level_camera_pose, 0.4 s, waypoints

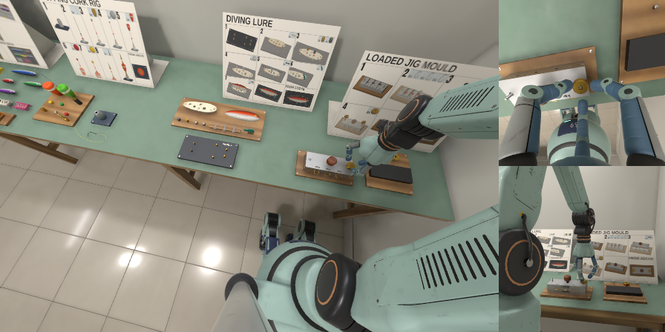R 370 540 219, 0 100 -1, 62 0 -79, 33, tips 0 -24 146, 21 11 145, -21 14 146. Base. Camera 624, 0 93 36, 100 0 0
R593635305500600499562500421033t500500500i500500500m500500500 B500500500

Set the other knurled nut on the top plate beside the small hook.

R607630308499600499594500467038t500497501i502502501m498500500
